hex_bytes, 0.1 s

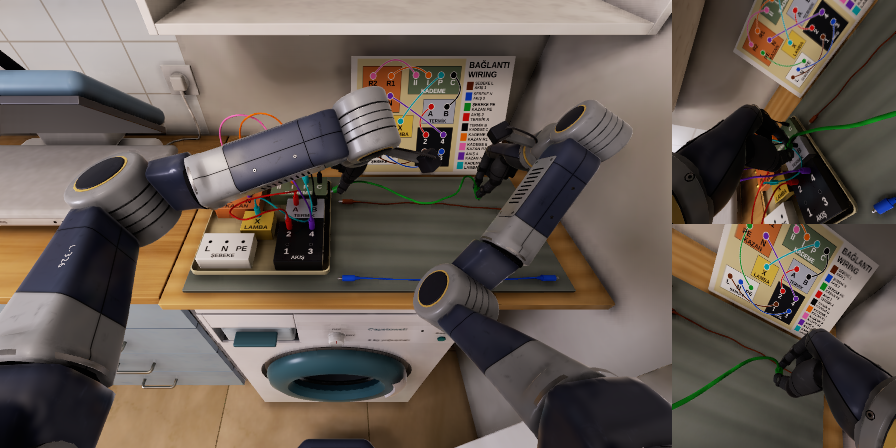R 306 430 487, -18 98 0, 6 1 100, 1, tips 15 35 124, 16 57 126, 7 45 63, -10 43 56, -22 42 51. L 12 382 445, -26 96 9, -15 5 -99, 0, tips 15 -36 125, 16 -57 127, 6 -45 63, -10 -42 56, -22 -42 51. Base. Head 0 48. Camera 1455, 0 75 67, 100 0 0

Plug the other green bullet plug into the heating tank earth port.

8C58307B27F18717EFFFF8008008008008008008008008008008008008008008007B47FC7727EE8ED7E3FFF7FB85D8307EA7A48348008008008037F27EF800800800800800800800800
